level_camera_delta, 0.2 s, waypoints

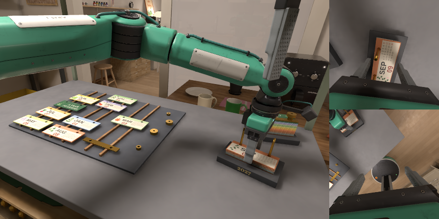R 159 53 178, 0 100 0, 51 0 -86, 110. L 260 337 454, -1 100 0, -62 -1 -78, 72. Base. Camera 387, 2 43 90, 100 -4 0

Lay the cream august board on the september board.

R500500501 L500460500500500500500 B500500500
